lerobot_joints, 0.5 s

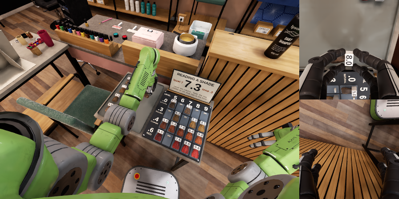R joints 48 -17 79 51 118 150 -20, 357 -504 75, 0 0 -100, 0 100 0, 126, tips 18 -74 147, 18 74 147, -18 74 147, -18 -74 147. L joints -11 13 54 42 126 140 -60, 581 101 64, 0 0 -100, 96 -29 0, 14, tips 19 15 146, 18 -15 147, -18 -15 146, -18 14 146. Torso joints 660. Base. Head 10 56. Camera 103 11 694, 54 10 -83, 18 -98 0
{"right_j1.pos": 48.1, "right_j2.pos": -16.6, "right_j3.pos": 78.8, "right_j4.pos": 51.4, "right_j5.pos": 118.2, "right_j6.pos": 150.1, "right_j7.pos": -19.9, "right_grip.pos": 100, "right_thumb_x.pos": 18.5, "right_thumb_y.pos": -73.8, "right_thumb_z.pos": 146.7, "right_index_x.pos": 18.4, "right_index_y.pos": 73.6, "right_index_z.pos": 146.7, "right_middle_x.pos": -18.4, "right_middle_y.pos": 73.6, "right_middle_z.pos": 146.7, "right_ring_x.pos": -18.4, "right_ring_y.pos": -73.6, "right_ring_z.pos": 146.7, "left_j1.pos": -11.0, "left_j2.pos": 13.1, "left_j3.pos": 54.0, "left_j4.pos": 42.0, "left_j5.pos": 125.8, "left_j6.pos": 139.9, "left_j7.pos": -59.8, "left_grip.pos": 11, "left_thumb_x.pos": 18.7, "left_thumb_y.pos": 15.0, "left_thumb_z.pos": 146.1, "left_index_x.pos": 18.4, "left_index_y.pos": -15.1, "left_index_z.pos": 146.6, "left_middle_x.pos": -18.4, "left_middle_y.pos": -15.2, "left_middle_z.pos": 146.2, "left_ring_x.pos": -18.4, "left_ring_y.pos": 14.1, "left_ring_z.pos": 146.2, "t1.pos": 660.2, "forward.pos": 0.0, "left.pos": 0.0, "turn_left.pos": 0.0, "pan.pos": 10.4, "tilt.pos": 56.3}

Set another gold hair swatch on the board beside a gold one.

{"right_j1.pos": 48.1, "right_j2.pos": -16.7, "right_j3.pos": 78.8, "right_j4.pos": 51.4, "right_j5.pos": 118.2, "right_j6.pos": 150.1, "right_j7.pos": -19.9, "right_grip.pos": 100, "right_thumb_x.pos": 18.5, "right_thumb_y.pos": -73.8, "right_thumb_z.pos": 146.7, "right_index_x.pos": 18.4, "right_index_y.pos": 73.6, "right_index_z.pos": 146.7, "right_middle_x.pos": -18.4, "right_middle_y.pos": 73.6, "right_middle_z.pos": 146.7, "right_ring_x.pos": -18.4, "right_ring_y.pos": -73.6, "right_ring_z.pos": 146.7, "left_j1.pos": -25.1, "left_j2.pos": 18.6, "left_j3.pos": 47.3, "left_j4.pos": 43.1, "left_j5.pos": 126.2, "left_j6.pos": 139.5, "left_j7.pos": -44.5, "left_grip.pos": 0, "left_thumb_x.pos": 18.7, "left_thumb_y.pos": 13.5, "left_thumb_z.pos": 145.5, "left_index_x.pos": 18.4, "left_index_y.pos": -12.1, "left_index_z.pos": 145.7, "left_middle_x.pos": -18.4, "left_middle_y.pos": -13.7, "left_middle_z.pos": 146.1, "left_ring_x.pos": -18.4, "left_ring_y.pos": 11.9, "left_ring_z.pos": 145.7, "t1.pos": 660.2, "forward.pos": 0.0, "left.pos": -0.1, "turn_left.pos": 0.0, "pan.pos": 10.3, "tilt.pos": 56.3}
